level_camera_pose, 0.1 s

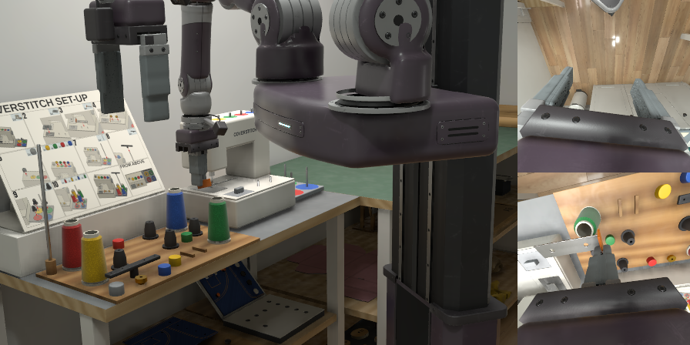R -152 377 1575, -1 100 -1, -61 -2 -79, 2. L -151 104 816, 0 100 0, 63 0 -77, 94. Base. Camera 537, -1 23 97, 100 3 0
R462594644499600499439498421002 L462526454500600500563500423094 B500500500

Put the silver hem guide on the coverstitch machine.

R469595656496600502439499421000
